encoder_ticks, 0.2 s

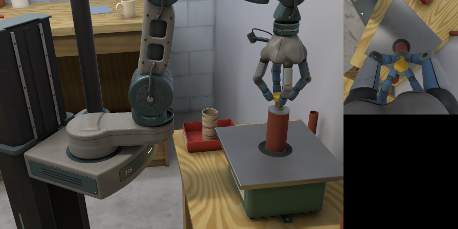R joints -29 2 2 101 2 77 0, 502 225 313, 0 -1 -100, 90 43 0, 34, tips 0 -25 157, 28 0 157, 0 28 157, -25 0 157. Torso joints 569. Base. Camera 675 -702 712, -42 79 -44, 89 45 -4
1723,2068,2068,3196,2067,2929,2044,34,0,-25,157,28,0,157,0,28,157,-25,0,157,569,0,0,2048

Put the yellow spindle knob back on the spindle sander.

1678,2139,2074,3191,2040,2927,2350,20,0,-10,150,4,4,146,1,8,148,-1,4,145,569,0,0,2048
